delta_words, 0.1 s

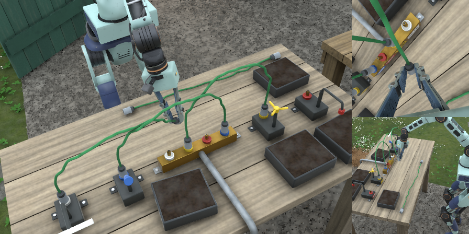R -74 800 805, 19 97 -13, -97 20 10, 23. Base. Camera 900, -6 71 71, 100 9 0

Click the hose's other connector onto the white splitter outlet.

R left 6 up 6 near 21 tipnear 8 ccw 3 tipleft 1 close 21
